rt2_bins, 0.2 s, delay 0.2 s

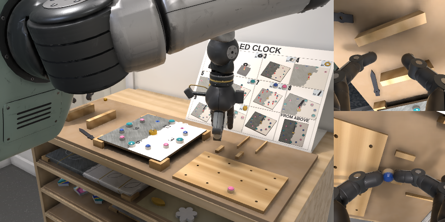R 530 -198 69, 0 0 -100, 93 37 0, 11, tips 0 -16 128, 23 84 142, 0 12 130, -23 82 143. L 494 312 92, 0 0 -100, 91 -42 0, 33, tips 0 26 145, 23 -101 131, 0 -25 147, -23 -102 129. Base. Camera -210 -577 465, 75 56 -36, 59 -80 -1

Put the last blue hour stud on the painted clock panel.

0 137 172 128 128 128 128 255 128 128 128 128 127 128 128 128 128 128 127 128 128 128 128 128 128 128 188 128 128 128 128 128 128 128 128 128 128 128 128 128 128 128
